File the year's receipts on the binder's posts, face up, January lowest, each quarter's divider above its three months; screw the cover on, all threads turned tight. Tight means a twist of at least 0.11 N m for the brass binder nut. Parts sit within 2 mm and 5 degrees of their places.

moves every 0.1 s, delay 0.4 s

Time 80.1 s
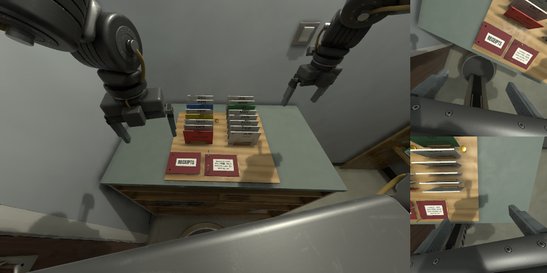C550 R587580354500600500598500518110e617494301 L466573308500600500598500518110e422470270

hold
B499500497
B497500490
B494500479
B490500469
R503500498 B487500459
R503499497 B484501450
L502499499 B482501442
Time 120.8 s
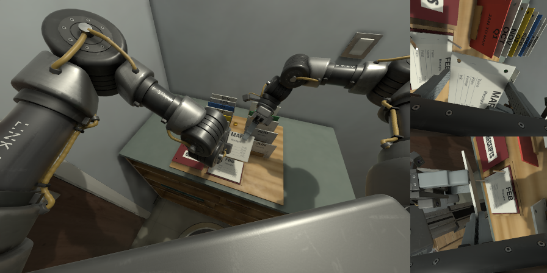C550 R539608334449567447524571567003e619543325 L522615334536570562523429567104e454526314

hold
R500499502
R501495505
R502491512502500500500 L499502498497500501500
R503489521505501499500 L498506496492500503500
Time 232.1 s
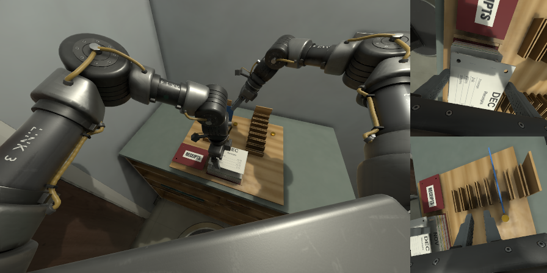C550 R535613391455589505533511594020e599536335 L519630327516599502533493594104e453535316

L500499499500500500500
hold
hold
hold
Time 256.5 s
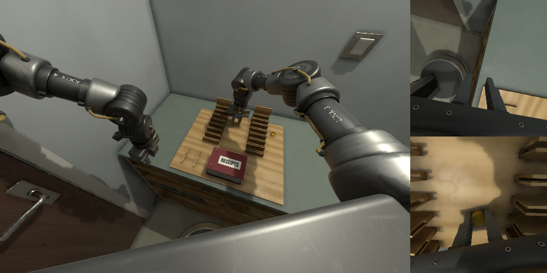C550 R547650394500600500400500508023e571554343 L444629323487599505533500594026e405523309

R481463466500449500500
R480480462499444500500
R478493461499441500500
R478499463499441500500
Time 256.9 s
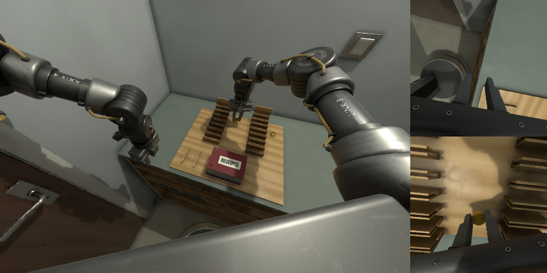C550 R545638392500600500400500495023e574545342 L444629323487599505533500594026e405523309

R478501462499441500500e498490498
R478500462499442500500
R478499462499441500500
R478499462499441500500
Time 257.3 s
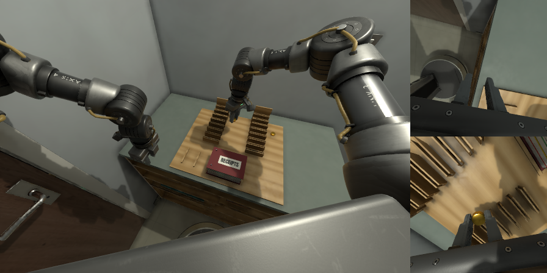C550 R537627378500600501431501428023e579531340 L444629323487599505533500594026e405523310

R478500462500442500500
R478500463500442500500
R478500462499442500500e478487497
R480499464499445500500
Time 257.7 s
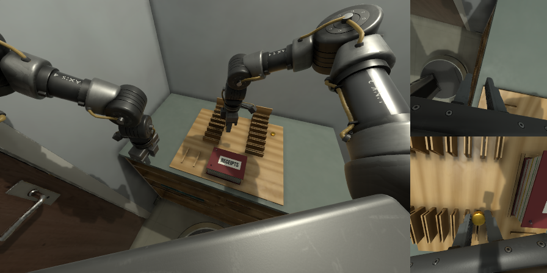C550 R527628361500600500517500402023e575526339 L444629323487599505533500594026e405523309

R485499473499458500500
R490499483500473500500
R496500493500488500500
hold
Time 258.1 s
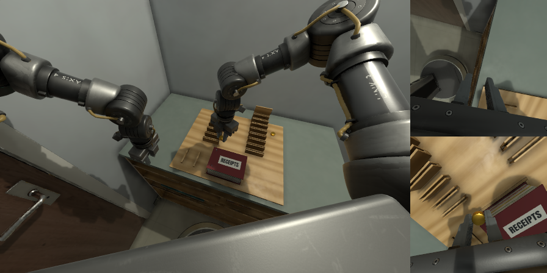C550 R519627347500600501578500437023e569522338 L444629323487599505533500594026e405523309

R500500500
hold
hold
R500500499
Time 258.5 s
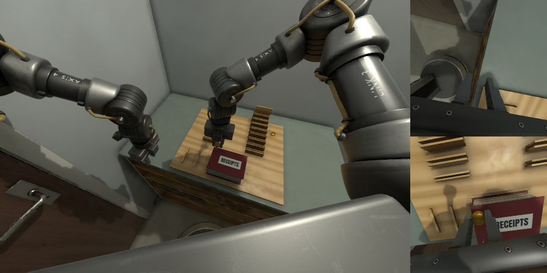C550 R515627339500600501597500475023e564520338 L444629323487599505533500594026e405523309

R499501498
R499503497
R498505497
R498507498
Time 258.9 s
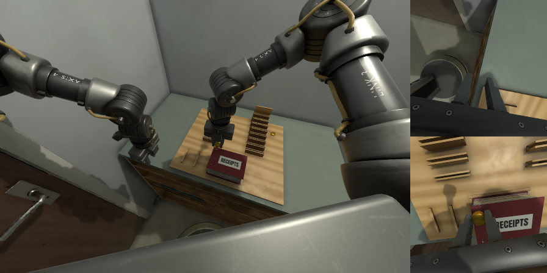C550 R515627339500600500597500475023e564520338 L444629323487599505533500594026e405523309

R499508499
R500509499
R500508499
R500506500
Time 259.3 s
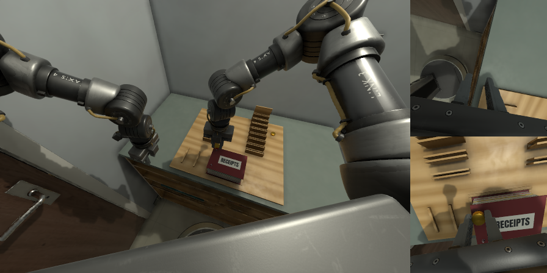C550 R514629338500600500597500475023e563521338 L444629323487599505533500594026e405523309

R500503500
R500502500500500501500
R500501500
hold
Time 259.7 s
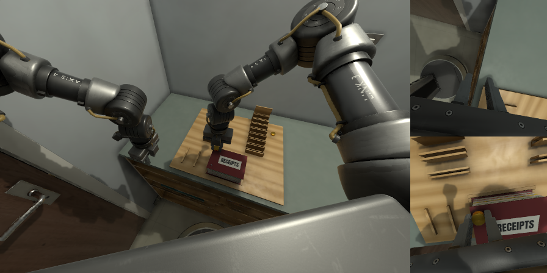C550 R514632338500600500597500475023e562524339 L444629323487599505533500594026e405523309

hold
R500501500500524500500
R500501500500548500500e503506502
R500501500500561500500
R500501500500560500500
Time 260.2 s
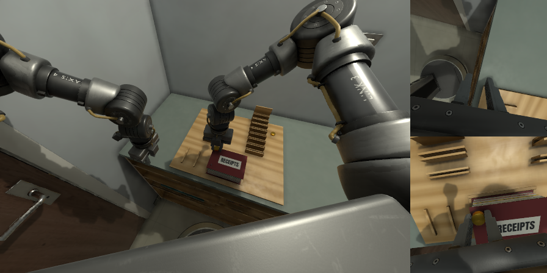C550 R514633338500600500597500475023e562524339 L444629323487599505533500594026e405523309

R500501500500548500500
R500501500500532501500
R500501500500523500500
R500501500500521500500e500501500
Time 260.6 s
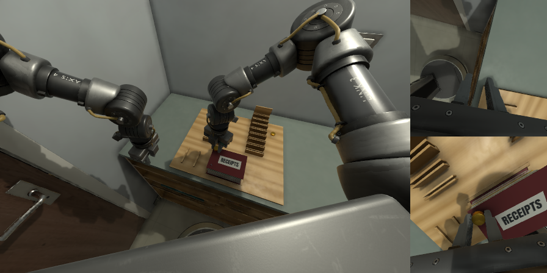C550 R514633338500600500564500423023e564527340 L444629323487599505533500594026e405523309

R500501500500521500500
R500501501500524500500
R500501501500537500500
R500501501500552500500
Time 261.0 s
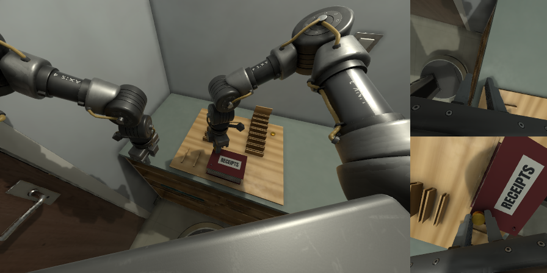C550 R514633338500600500527500404023e565529340 L444629323487599505533500594026e405523309

R500501501500561500500e504508502
R500501501500563500500
R500501501500563500500
R500501501500560500500e502508501
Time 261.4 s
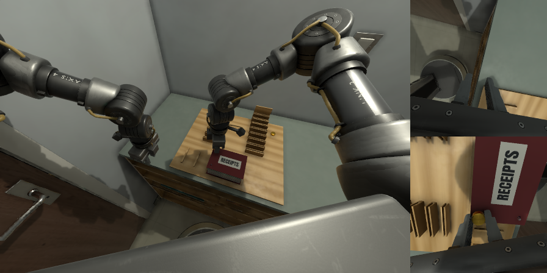C550 R514633338500600500491500400023e566530341 L444629323487599505533500594026e405523310

R500501501500546500500
R500501501500531500500
R500501501500523500500
R500501501500522500500
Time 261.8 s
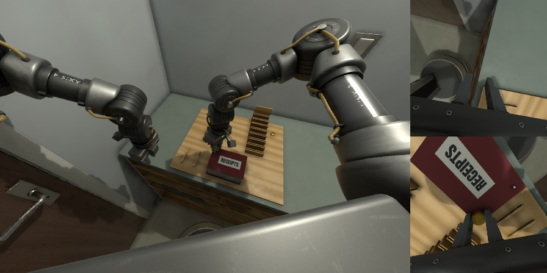C550 R514633338500600500418500442023e568533342 L444629323487599505533500594026e405523310

R500501501500521500500
R500501501500524500500
R500501501500537500500
R501501501500552500500e503507501
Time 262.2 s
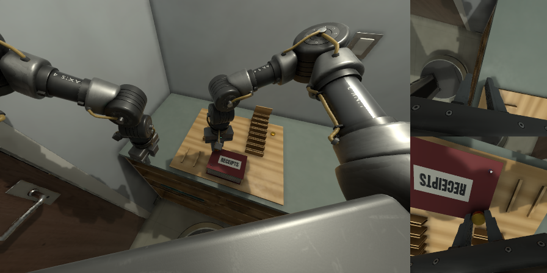C550 R514633338500600500400500493023e568535342 L444629323487599505533500594026e405523310

R501501501500560500500
R501501500500562500500e500507500
R501502500500563500500
R501502500500563500500e499498500
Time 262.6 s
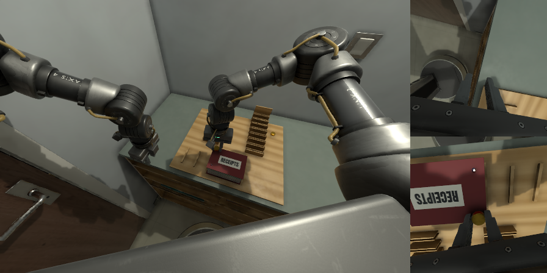C550 R514633338500600500404500527023e569537342 L444629323487599505533500594026e405523310

R501502500500563500500e498495500
R501502500500563500500
R500502500499563500500
R500502500499558500500e499503500
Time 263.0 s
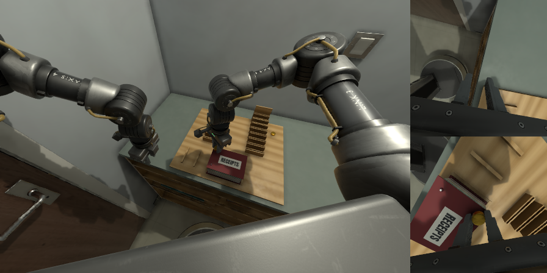C550 R514632338499600500457500590023e570539342 L444629323487599505533500594026e405523309

R500502500500538500500
R500502500500516500500
hold
hold
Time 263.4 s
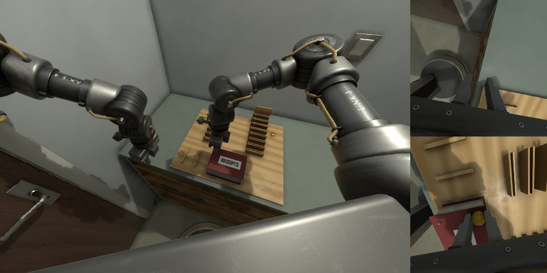C550 R514633338500600500551500586023e570540342 L444630323487599505533500594026e405524310

hold
R500500500
hold
hold
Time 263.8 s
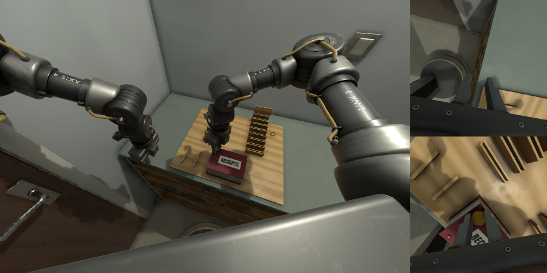C550 R514633338500600500570500571023e570539342 L444629323487599505533500594026e405523310

hold
R500500500500500500510
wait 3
R500500500500491500500
R500501500500470500500
R500501500500451500500
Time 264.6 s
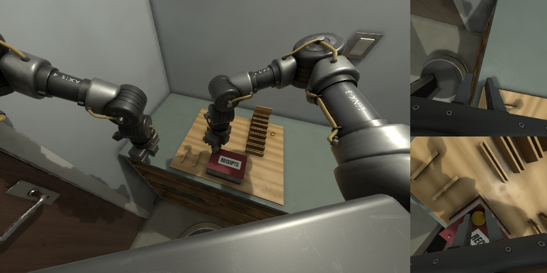C550 R514633338500600500570500571032e570539342 L444629323487599505533500594026e405523309

R500500500500442500500e497492499
R501500500500441500500
R500500499500441500500
R500500499500441500500e497493499
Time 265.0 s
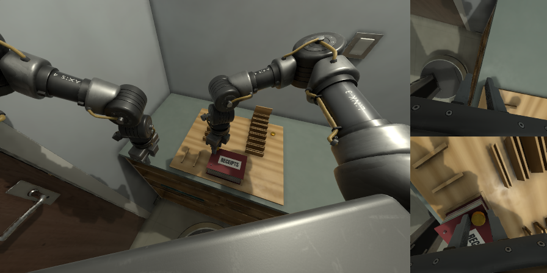C550 R514633338500600500549500587033e570539342 L444629323487599505533500594026e405523309

R500499500500441500500
R500499501500441500500e496490498
R500500500500441500500
R500499500500441500500
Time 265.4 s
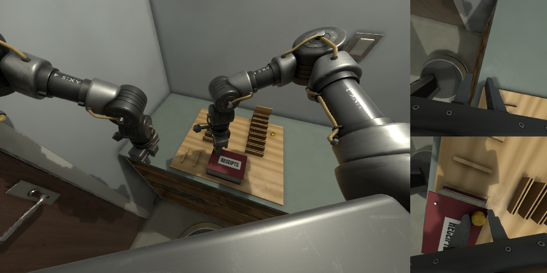C550 R514633338500600500459500591033e568536342 L444629323487599505533500594026e405523309

R500499500500441500500e495490498
R500500500500441500500
R500500500500441500500
R500500499500441500500
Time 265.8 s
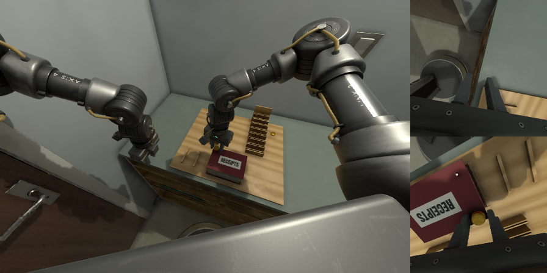C550 R514633338500600500405500532033e567532341 L444629323487599505533500594026e405523309

R500500499500440501500e497491498
R500499500500441501500
R500499500500441500500
R500500499500441500500e494491497
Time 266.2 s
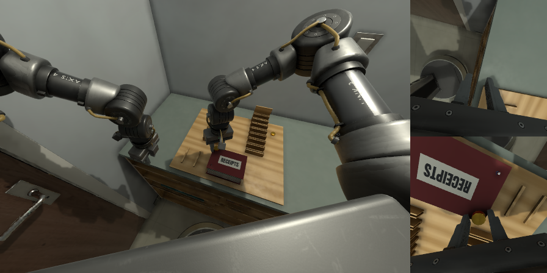C550 R514633338500600500412500452033e565529340 L444629323487599505533500594026e405523309

R500500500500440500500
R500499500500441500500e499496499
R500499500500441500500e502502501
R500500500500441500500
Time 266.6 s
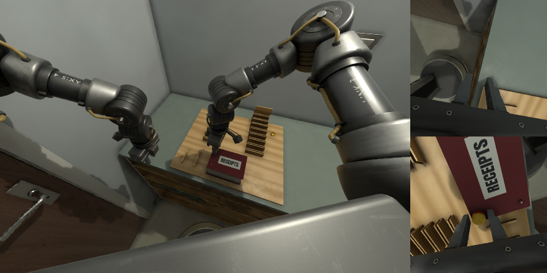C550 R514633338500600500476500403033e563525340 L444629323487599505533500594026e405523309

R500500500500441500500
R500500500500450500500
R500499499500470500500e501501500
R500500500500490500467
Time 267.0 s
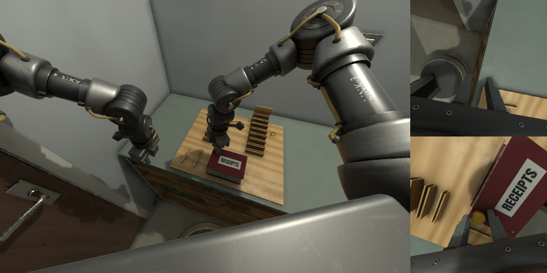C550 R514633338500600500547500412033e563525339 L444629323487599505533500594026e405523309

R501500500
hold
R500500500500500500500
hold
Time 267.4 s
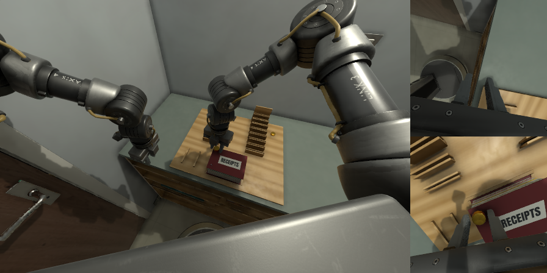C550 R514633338500600500587500451033e563524339 L444629323487599505533500594026e405523310

hold
R500500500500509500500
R500500500500530500500
R500500500500549500500
R500500500500557500500
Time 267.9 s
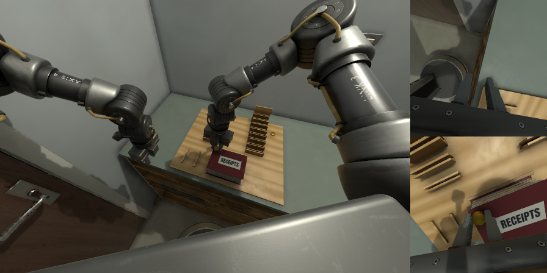C550 R514633338500600500587500451023e562524339 L444629323487599505533500594026e405523309

R500500500500559500500e504506502
R500500500500559500500
R500500500500554500500
R500500500500540500500
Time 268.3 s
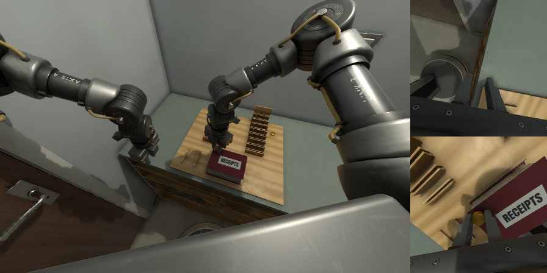C550 R514633338500600500556500417023e564527340 L444629323487599505533500594026e405523309

R500500500500526500500
R500500500500520500500
R500500500500520500500
R500500500500520500500
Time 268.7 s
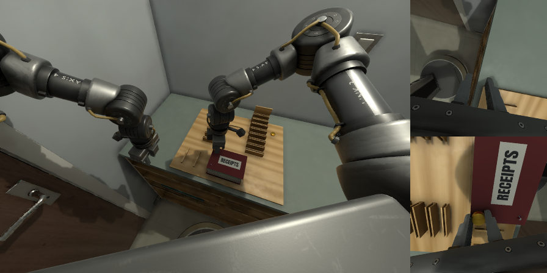C550 R514633338500600500489500401023e565529341 L444629323487599505533500594026e405523310

R500500500500525500500e500501500
R500500500500539500500
R500500500500552500500
R500500500500558500500
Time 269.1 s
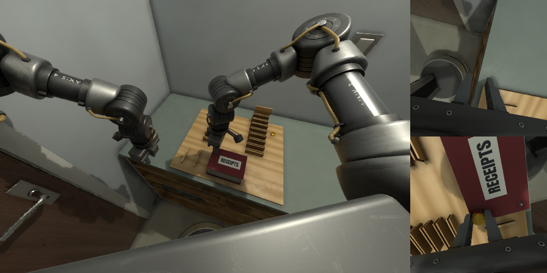C550 R514633338500600500454500411023e566531341 L444629323487599505533500594026e405523309

R500500500500559500500e502506501
R500500500500559500500
R500500501500559500500
R500500501500559500500
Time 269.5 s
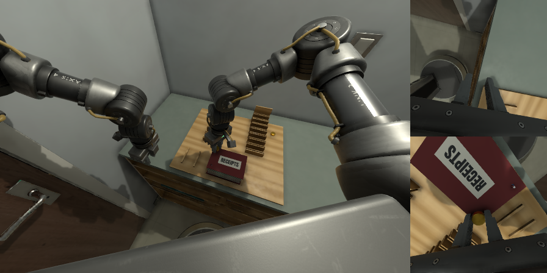C550 R514633338500600500413500451023e568534342 L444629323487599505533500594026e405523309

R500500500500560500500e503506501
R500500500500559500500
R500500500500559500500
R500500500500560500500e500504500
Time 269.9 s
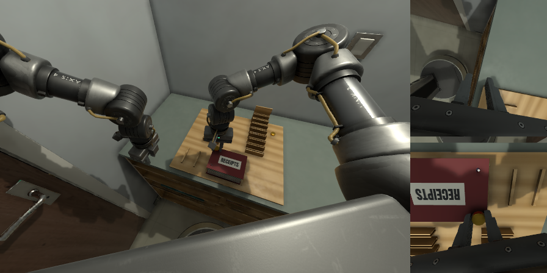C550 R514633338500600500405500531023e569537342 L444629323487599505533500594026e405523309

R500500500500559500500e496495499
R500500500500559500500
R500500500500553500500
R501500500500539500500e500503500
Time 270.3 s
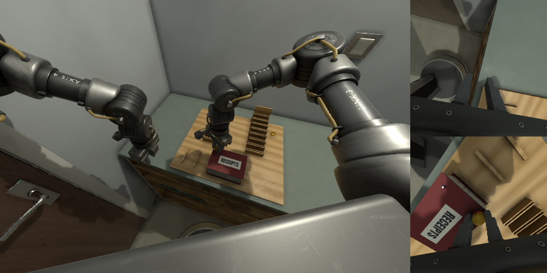C550 R514633338500600500459500591023e570539342 L444629323487599505533500594026e405523309

R501500500500527500500
R500500500500521500500
R500500500500519500500
R500500500500519500500
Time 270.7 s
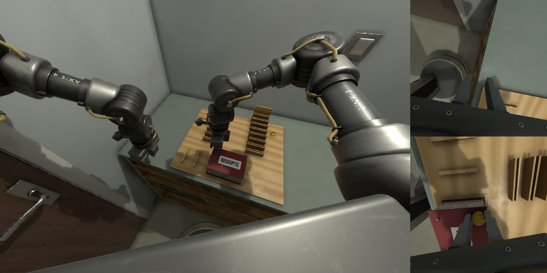C550 R514633338500600500527500596023e570539342 L444629323487599505533500594026e405523309

R500500500500517500500
hold
R500500500500503500500
hold
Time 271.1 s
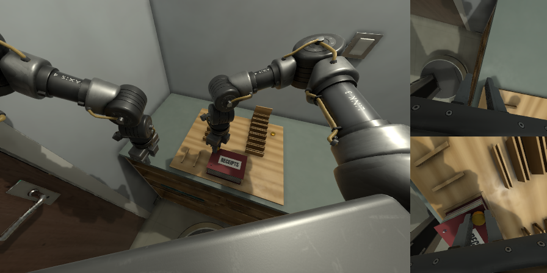C550 R514633338500600500560500580023e570540342 L444629323487599505533500594026e405523309

hold
hold
hold
R501501500
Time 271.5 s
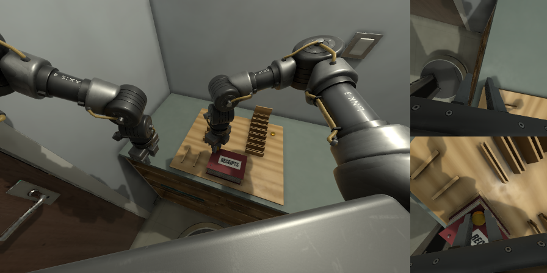C550 R514633338500600500569500572023e570540343 L444629323487599505533500594026e405523309

hold
hold
R501501500500500500510
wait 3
R500499499500491500500
R500499499500470500500e497494499
R500500500500451500500
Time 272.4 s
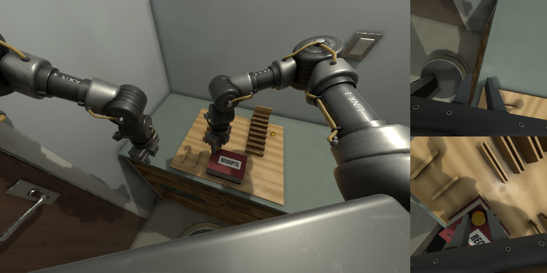C550 R514633338500600500569500572033e570541342 L444629323487599505533500594026e405523309

R500500500500443500500
R500500500500442500500e497492499
R500499500500441500500
R500499500500441500500
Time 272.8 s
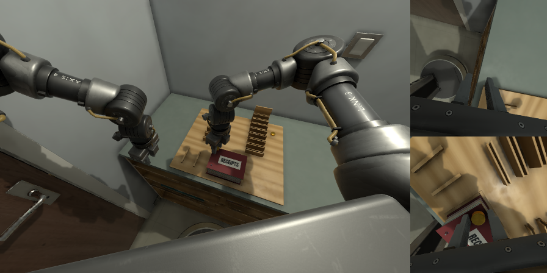C550 R514633338500600500556500583033e570540342 L444629323487599505533500594026e405523309

R500500500500441500500e497492499
R500500500500441500500
R500500500500441500500
R500500500500441500500e496491498
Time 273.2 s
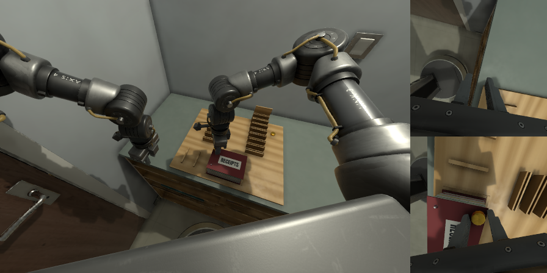C550 R514633338500600500469500595033e569536342 L444629323487599505533500594026e405523309

R500500500500441500500
R500499500500441500500
R500499499500441500500
R500500500500441501500e496491498
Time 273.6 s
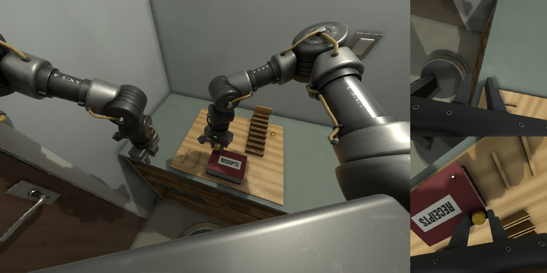C550 R514633338500600500409500542033e567533341 L444629323487599505533500594026e405523309

R500500500500442500500
R500500500500441500500
R500500499500441500500
R500500500499441500500e497491498
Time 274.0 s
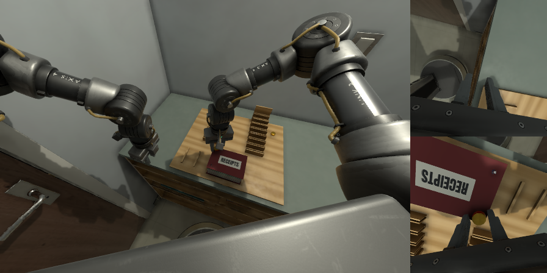C550 R514633338500600500404500470033e566530341 L444629323487599505533500594026e405523309

R500500500499441500500
R500500500500441500500
R500499500500441501500e502500500
R500499500500442501500
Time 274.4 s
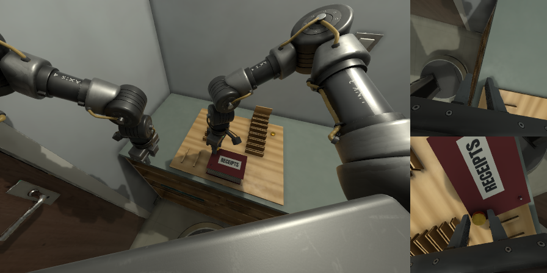C550 R514633338500600500466500406033e564527340 L444629323487599505533500594026e405523309

R500500500500441500500
R501500500500449500500
R500500499500470500500
R500500499500490500467
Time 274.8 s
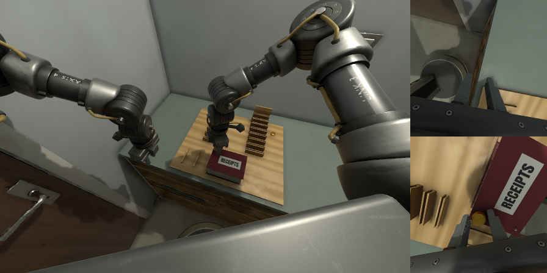C550 R514633338500600500546500411033e563525340 L444629323487599505533500594026e405523310

R500500500
hold
hold
R501500500500509500500
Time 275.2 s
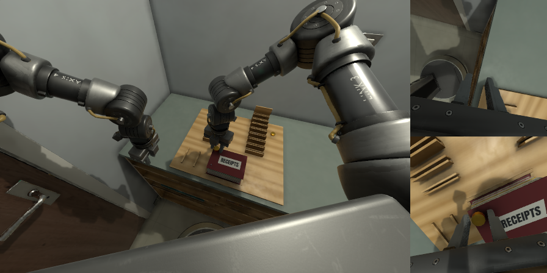C550 R514633338500600500586500449033e562524339 L444629323487599505533500594026e405523309

R500500500500530500500
R500500500500549500500
R500500500500558500500e504507502
R500500500500553500500
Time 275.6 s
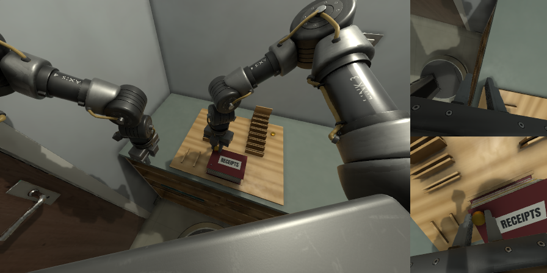C550 R514633338500600500587500450023e562524339 L444629323487599505533500594026e405523309

R500500500500539500500
R500500500500527500500
R501500500500521500500
R501500500500519500500
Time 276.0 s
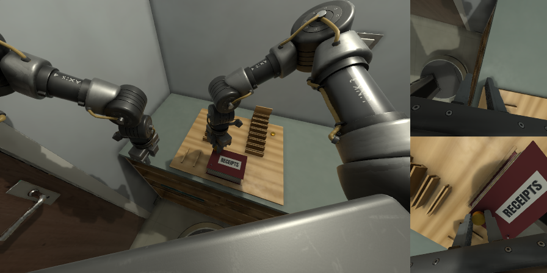C550 R514633338500600500546500411023e564527340 L444629323487599505533500594026e405523309

R500500500500519500500
R500500500500525500500
R500500500500539500500e502504501
R500500500500552500500
